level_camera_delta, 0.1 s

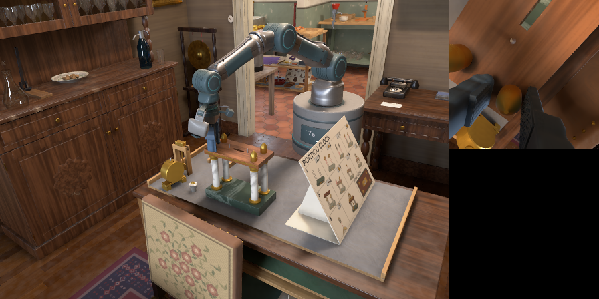R -78 561 1121, 0 100 1, -22 1 -98, 35. Base. Camera 796, -3 45 89, 100 6 0

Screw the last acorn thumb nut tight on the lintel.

R508499500499442499500 B500500500
